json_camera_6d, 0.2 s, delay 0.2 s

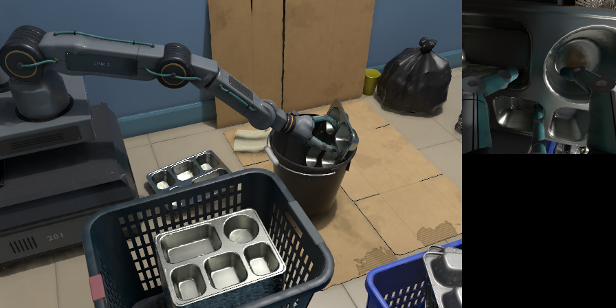R 325 -47 1457, 90 30 32, 42 -37 -83, 72, tips 0 -42 146, 36 21 146, -42 23 146. Camera 1173, 0 -75 -66
{"arm": {"position": [0.325, -0.047, 1.457], "rotation": [0.129, -0.879, 0.459, 0.423, -0.369, -0.827], "gripper": 0.072, "thumb": [0.000, -0.042, 0.146], "index": [0.036, 0.021, 0.146], "middle": [-0.042, 0.023, 0.146]}}

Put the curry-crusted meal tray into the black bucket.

{"arm": {"position": [0.301, -0.062, 1.441], "rotation": [0.126, -0.875, 0.468, 0.428, -0.378, -0.821], "gripper": 0.073, "thumb": [0.000, -0.043, 0.146], "index": [0.036, 0.021, 0.146], "middle": [-0.040, 0.029, 0.146]}}
